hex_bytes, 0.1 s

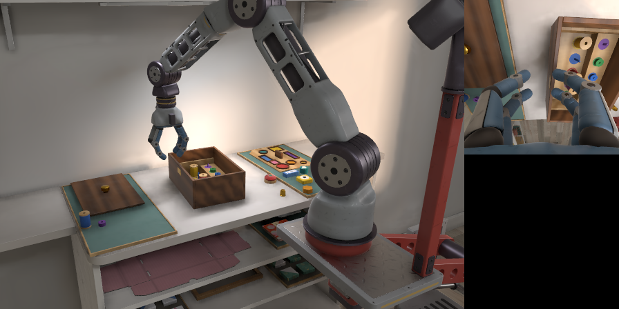R -197 466 1261, 1 100 0, 88 -1 47, 35, tips 18 -25 147, 18 25 147, -18 25 147, -18 -25 146. Base. Camera 601, 0 35 94, 100 0 0

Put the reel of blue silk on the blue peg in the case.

7896C07FA7FC8077D2BA1800800800800800800800800800800800800800800800
